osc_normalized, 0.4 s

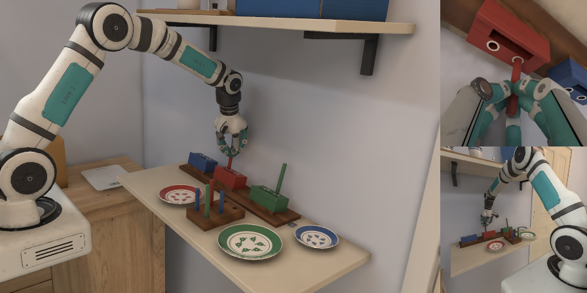R 706 79 119, 24 14 -96, 31 93 22, 7, tips 0 -12 147, 12 -4 147, 6 9 147, -7 9 148, -11 -4 147. Base. Camera -74 -838 534, 59 74 -32, 79 -61 4

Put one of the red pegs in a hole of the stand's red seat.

[0.005, 0.000, -0.019, 0.007, -0.021, 0.000, 1.00, 0.000, 0.000, 0.000, 0.002, 0.003, 0.007, 0.000, 0.000, 0.000, 0.000, 0.000, 0.000, 0.000, 0.000, 0.000, 0.000, 0.000, 0.000]
